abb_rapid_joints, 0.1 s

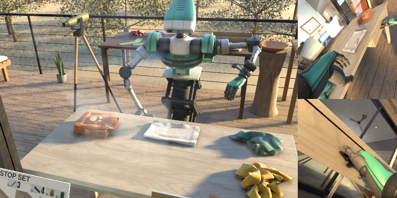R joints 54 41 -116 78 -57 -83 147, 518 -240 658, 83 -5 -56, 56 -4 83, 0, tips 65 96 80, 20 70 125, 5 83 111, -12 82 115, -25 35 89. L joints 63 103 -60 111 125 -44 -43, 451 392 955, 12 -11 -99, -78 60 -16, 35, tips 15 -22 124, 21 -72 125, 4 -72 125, -12 -72 122, -28 -74 110. Torso joints 221. Base. Camera 2069 416 1733, -85 -29 -45, -30 95 -4
T_ROB_R: MoveAbsJ [53.9,40.6,-116.4,77.9,-57.3,-82.5,147.2], vmax, fine, tool0;
T_ROB_R: g_MoveTo 0.0;
T_ROB_R: Set_thumb [64.8,95.8,80.0];
T_ROB_R: Set_index [19.7,69.5,125.0];
T_ROB_R: Set_middle [4.6,83.2,110.8];
T_ROB_R: Set_ring [-12.4,81.5,115.4];
T_ROB_R: Set_little [-25.0,35.3,89.2];
T_ROB_L: MoveAbsJ [62.5,102.9,-60.1,110.6,125.4,-43.9,-42.8], vmax, fine, tool0;
T_ROB_L: g_MoveTo 34.6;
T_ROB_L: Set_thumb [15.0,-22.0,124.3];
T_ROB_L: Set_index [21.0,-71.5,125.3];
T_ROB_L: Set_middle [3.9,-71.6,124.9];
T_ROB_L: Set_ring [-12.2,-72.2,121.7];
T_ROB_L: Set_little [-27.7,-73.6,109.7];
Set_torso [221.4];
Set_base [0.0,0.0,0.0];

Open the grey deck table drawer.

T_ROB_R: MoveAbsJ [53.4,40.1,-116.5,76.7,-57.4,-82.8,147.7], vmax, fine, tool0;
T_ROB_R: Set_index [21.7,72.5,126.9];
T_ROB_R: Set_middle [4.6,84.6,110.8];
T_ROB_R: Set_little [-24.9,35.2,89.1];
T_ROB_L: MoveAbsJ [62.5,102.7,-59.9,110.6,125.1,-44.0,-42.5], vmax, fine, tool0;
T_ROB_L: g_MoveTo 34.5;
T_ROB_L: Set_thumb [14.9,-21.4,124.5];
T_ROB_L: Set_index [20.5,-72.1,124.8];
T_ROB_L: Set_middle [3.8,-71.5,124.8];
T_ROB_L: Set_ring [-12.1,-72.3,121.6];
Set_base [-0.1,0.0,0.0];
